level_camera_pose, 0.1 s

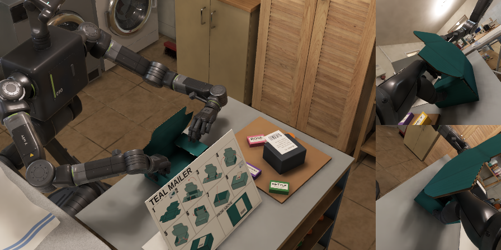R -127 1380 1287, 9 99 5, 54 -9 84, 3, tips 16 36 124, 23 55 125, 5 53 125, -10 43 56, -22 42 51. L 9 1340 1444, -28 71 -65, 30 70 64, 47, tips 15 -15 125, 24 -77 125, 6 -77 125, -10 -40 66, -22 -39 60. Base. Camera 2279, -1 66 75, 100 1 0
R468845572509599505554491584003t500500500i500500500m500500500r500500500l500500500 L502835611472571435530570564047t500500500i500500500m500500500r500500500l500500500 B500500500

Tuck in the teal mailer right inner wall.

R468847572509600505554491584000t500527488i498486494m500488493 L501837610472582450540557572046t500499499r500499500l500500501
